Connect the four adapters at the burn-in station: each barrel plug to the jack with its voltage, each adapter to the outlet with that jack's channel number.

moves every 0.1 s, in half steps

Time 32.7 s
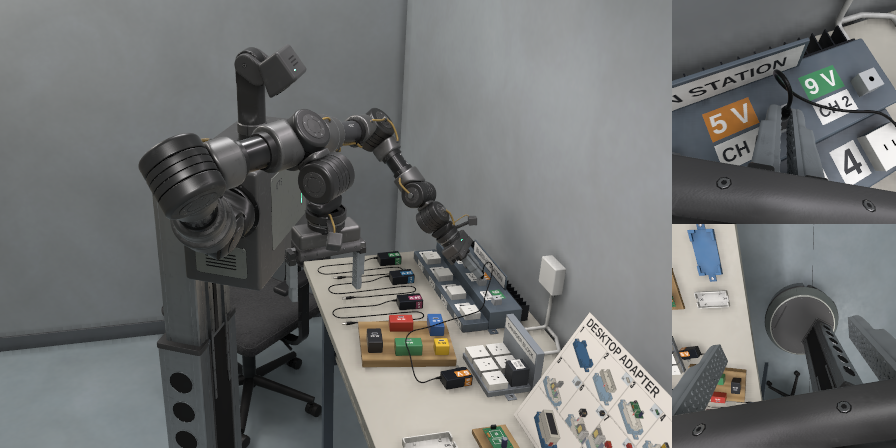C526 R496676544500600500408500462110e444607509 L608773734565571474461502408008e529682788

hold
L500494500500500498500
hold
hold
hold
L498498500500500500500
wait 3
L500500500
hold
hold
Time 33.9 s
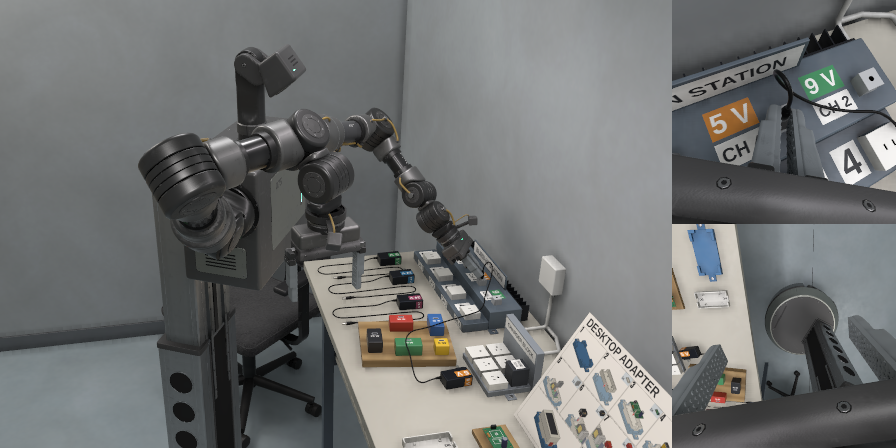C526 R496676544500600500408500462110e444607509 L608773734565571473461502408008e529682788

hold
L500498500500500500514
hold
L500496500500500498500
hold
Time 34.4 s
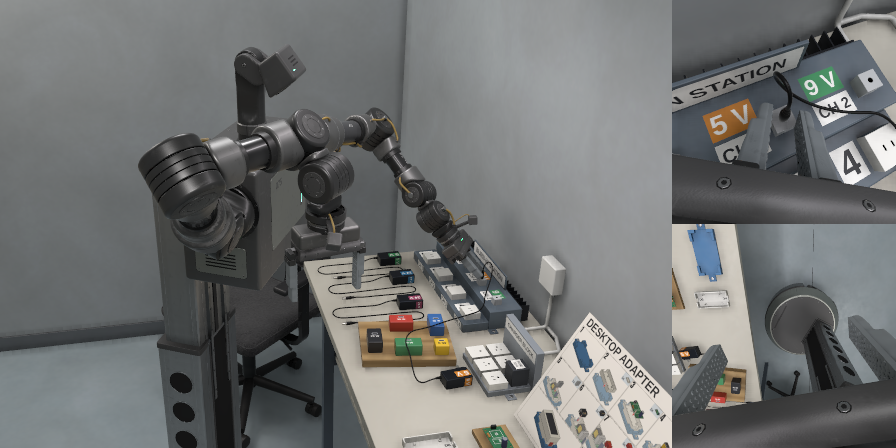C526 R496676544500600500408500462110e444607509 L608773734566570473461502408022e529682788

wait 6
L498500500
hold
hold
L496498501
L483482506501500504500
L470466513503500505500
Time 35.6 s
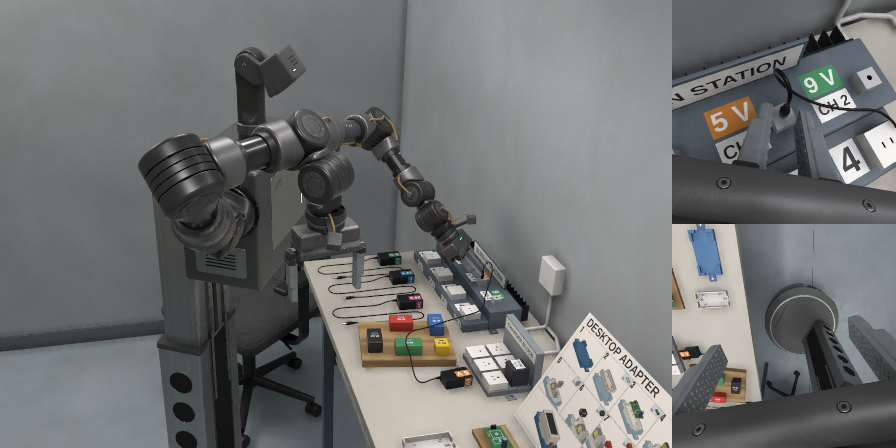C526 R496676544500600500408500462110e444607509 L606772735565571473461502408022e528681789

L466458514503500505500
L470466511501500506500
L483480506
L494494501500500502500
hold
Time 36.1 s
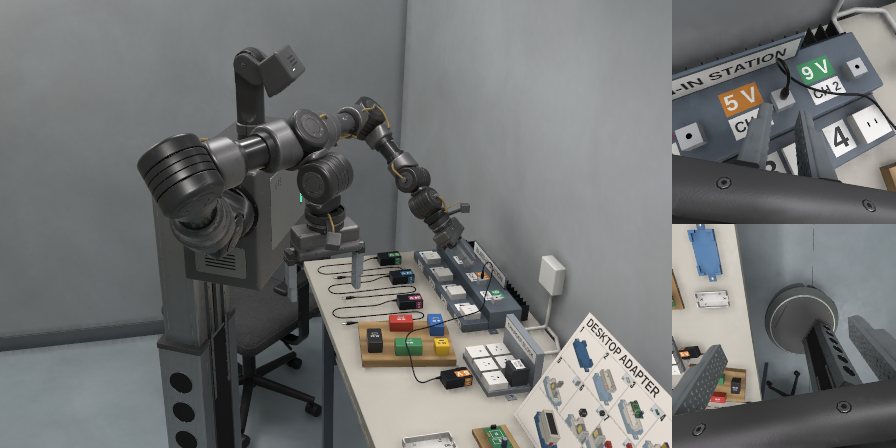C526 R496676544500600500408500462110e444607509 L600765737563574475461502408022e523675793

L502500500
hold
R498494500 L500494500
R498482500e500482500 L500482500e500482500
R500464500e500464500 L500464500e500464500
